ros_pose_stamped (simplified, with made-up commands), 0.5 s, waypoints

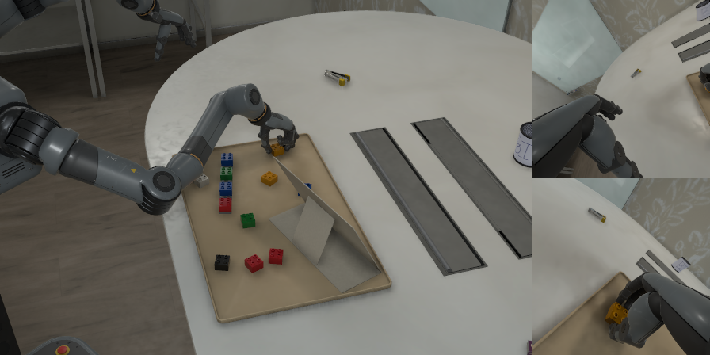R 685 -392 1086, 0 0 -100, 94 -35 0, 33, tips 18 23 123, 26 72 125, 6 73 124, -13 40 66. L 601 -83 1312, 0 0 -100, -100 0 0, 96, tips 17 13 122, 29 -106 123, 6 -107 125, -18 -107 121. Camera -498 -1458 2225, 57 54 -62, 68 -73 0
right_pose: {position: {x: 0.6850, y: -0.3918, z: 1.0855}, orientation: {x: 0.822, y: 0.569, z: -0.003, w: 0.000}}
right_gripper: {position: 0.0330}
right_thumb: {thumb_x: 0.0176, thumb_y: 0.0232, thumb_z: 0.1231}
right_index: {index_x: 0.0258, index_y: 0.0721, index_z: 0.1245}
right_middle: {middle_x: 0.0056, middle_y: 0.0732, middle_z: 0.1241}
right_ring: {ring_x: -0.0131, ring_y: 0.0403, ring_z: 0.0658}
left_pose: {position: {x: 0.6012, y: -0.0833, z: 1.3117}, orientation: {x: 0.707, y: -0.707, z: 0.000, w: 0.000}}
left_gripper: {position: 0.0960}
left_thumb: {thumb_x: 0.0169, thumb_y: 0.0126, thumb_z: 0.1220}
left_index: {index_x: 0.0291, index_y: -0.1060, index_z: 0.1235}
left_middle: {middle_x: 0.0056, middle_y: -0.1069, middle_z: 0.1246}
left_ring: {ring_x: -0.0180, ring_y: -0.1070, ring_z: 0.1210}

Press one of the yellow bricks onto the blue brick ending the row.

right_pose: {position: {x: 0.6854, y: -0.3912, z: 1.0842}, orientation: {x: 0.822, y: 0.570, z: -0.002, w: 0.000}}
right_gripper: {position: 0.0144}
right_thumb: {thumb_x: 0.0176, thumb_y: 0.0321, thumb_z: 0.1214}
right_index: {index_x: 0.0250, index_y: 0.0635, index_z: 0.1240}
right_middle: {middle_x: 0.0056, middle_y: 0.0659, middle_z: 0.1235}
right_ring: {ring_x: -0.0131, ring_y: 0.0411, ring_z: 0.0668}
left_pose: {position: {x: 0.6012, y: -0.0832, z: 1.3120}, orientation: {x: 0.707, y: -0.707, z: 0.000, w: 0.000}}
